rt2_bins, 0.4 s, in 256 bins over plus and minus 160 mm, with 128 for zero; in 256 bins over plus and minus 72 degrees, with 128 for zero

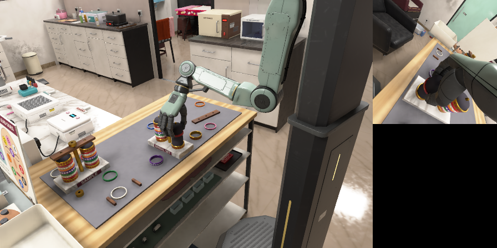R 378 247 116, 1 2 -100, -24 97 2, 54, tips 20 16 148, 27 89 150, 5 89 150, -16 83 145. Base. Camera -454 750 723, 71 -48 -51, -59 -80 -7

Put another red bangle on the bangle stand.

0 128 127 93 128 128 128 168 128 128 128 128 128 128 128 128 128 128 128 128 128 128 128
